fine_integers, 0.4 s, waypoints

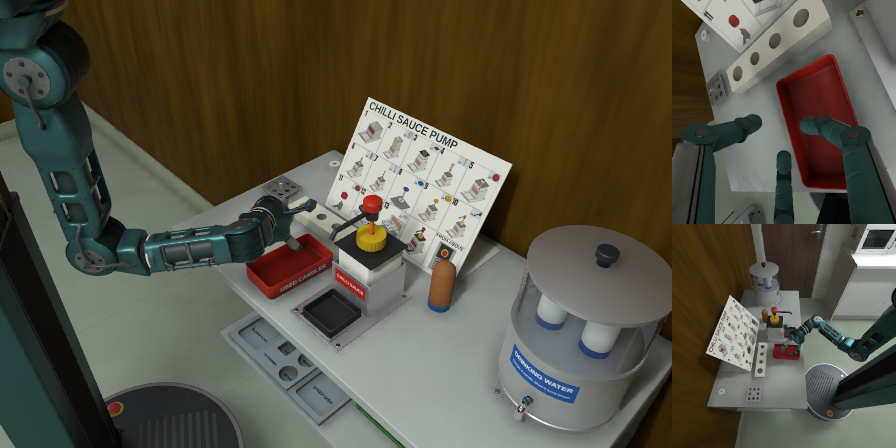R 417 118 98, 27 54 -80, -37 -71 -60, 48, tips 0 -37 152, 26 15 152, -26 15 152. Base. Camera 310 -855 907, 18 76 -62, 97 -23 1
41729,11846,9823,-24399,5880,-1866,4781,0,-3707,15224,2585,1492,15246,-2571,1485,15240,0,0,0

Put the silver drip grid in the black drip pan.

43295,21785,9178,-26507,3288,-721,2443,0,-2385,15226,1686,975,15207,-1719,966,15200,-6,0,0
